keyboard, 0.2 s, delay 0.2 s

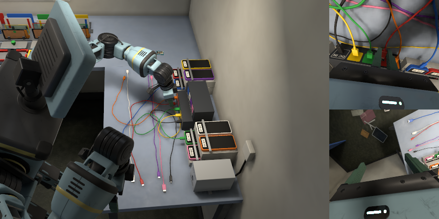R -75 802 413, 0 100 0, 7 0 100, 110. L 111 1135 1065, 25 97 4, -13 0 99, 15. Base. Camera 1184, 5 74 67, 100 -7 0

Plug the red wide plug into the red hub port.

L> d3 w1 x15
